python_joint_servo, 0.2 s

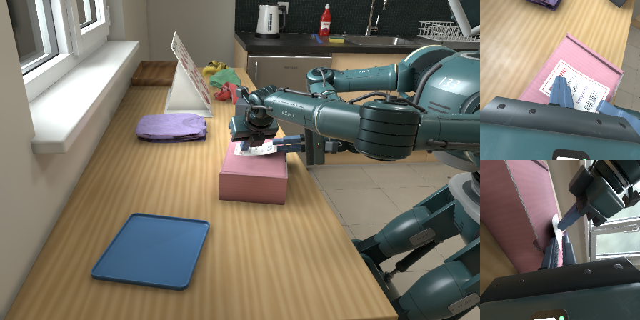R joints 81 15 -107 120 -3 -106 16, 481 -9 96, 99 -1 -17, 17 0 99, 10. L joints 98 27 -102 83 110 -45 -18, 568 -5 91, 23 -59 -77, -93 -38 1, 0. Torso joints 259. Base. Camera 521 907 488, 6 -90 -43, -100 -8 4
right.servo_j([1.415, 0.258, -1.872, 2.091, -0.061, -1.852, 0.279])
right.gripper.move(0.010)
left.servo_j([1.706, 0.466, -1.780, 1.449, 1.922, -0.781, -0.321])
left.gripper.move(0.000)
torso.move(0.259)
base.move(0.000, 0.000, 0.000)

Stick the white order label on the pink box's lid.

right.servo_j([1.423, 0.258, -1.867, 2.106, -0.051, -1.865, 0.277])
right.gripper.move(0.014)
left.servo_j([1.698, 0.460, -1.784, 1.442, 1.922, -0.782, -0.325])
